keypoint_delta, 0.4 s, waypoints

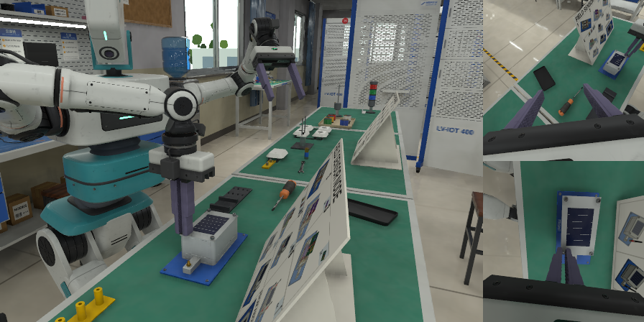R -119 350 667, 0 100 -1, 89 0 -46, 8. L 133 116 1057, 26 76 -59, -91 0 -41, 94. Base. Camera 427, 0 29 96, 100 -1 0

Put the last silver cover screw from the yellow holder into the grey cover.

R500500500522501507479500493 L501500500
